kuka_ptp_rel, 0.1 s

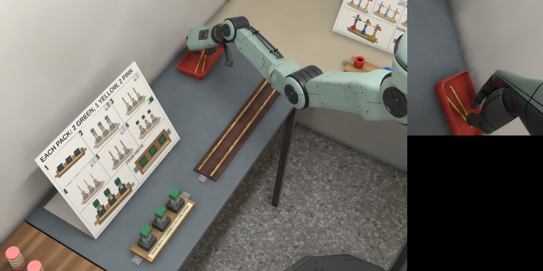R joints 33 43 45 15 -45 -65, 762 -422 46, 12 -49 -86, 97 26 -1, 2, tips 19 41 149, 21 72 151, 8 52 89, -13 48 80. Torso joints 676. Base. Camera 132 928 1449, 26 -57 -78, -90 -43 1

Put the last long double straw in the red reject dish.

PTP_REL {A1 0.18, A2 -1.01, A3 4.96, A4 -0.59, A5 -3.89, A6 0.95}
GRIP(3.7)
SET_thumb({thumb_x 0.2, thumb_y -1.7, thumb_z 0.0})
SET_index({index_x 0.0, index_y 1.5, index_z -1.1})
